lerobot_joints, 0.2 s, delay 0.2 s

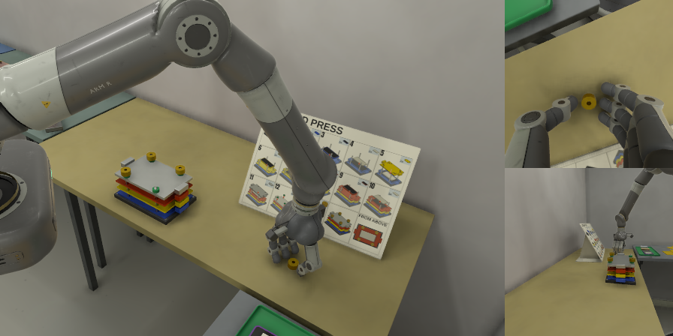R joints 7 59 1 88 -9 39 -117, 657 -64 24, 0 2 -100, -18 98 2, 38, tips 0 -32 176, 30 29 178, 0 29 178, -30 30 178. Torso joints 857. Base. Camera 231 -630 794, 37 72 -58, 91 -41 7
{"j1.pos": 7.3, "j2.pos": 59.0, "j3.pos": 0.9, "j4.pos": 87.7, "j5.pos": -9.3, "j6.pos": 38.8, "j7.pos": -117.5, "grip.pos": 25, "thumb_x.pos": 0.0, "thumb_y.pos": -31.8, "thumb_z.pos": 175.6, "index_x.pos": 30.3, "index_y.pos": 29.4, "index_z.pos": 178.0, "middle_x.pos": 0.0, "middle_y.pos": 29.2, "middle_z.pos": 178.4, "ring_x.pos": -30.3, "ring_y.pos": 29.9, "ring_z.pos": 177.8, "t1.pos": 856.6, "forward.pos": 0.0, "left.pos": 0.0, "turn_left.pos": 0.0}

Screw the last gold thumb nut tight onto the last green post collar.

{"j1.pos": 7.4, "j2.pos": 59.0, "j3.pos": 1.0, "j4.pos": 87.9, "j5.pos": -9.3, "j6.pos": 38.5, "j7.pos": -117.5, "grip.pos": 15, "thumb_x.pos": 0.0, "thumb_y.pos": -20.9, "thumb_z.pos": 175.6, "index_x.pos": 30.3, "index_y.pos": 18.4, "index_z.pos": 178.0, "middle_x.pos": 0.0, "middle_y.pos": 23.2, "middle_z.pos": 177.5, "ring_x.pos": -30.3, "ring_y.pos": 18.9, "ring_z.pos": 177.8, "t1.pos": 856.4, "forward.pos": 0.0, "left.pos": 0.0, "turn_left.pos": 0.0}
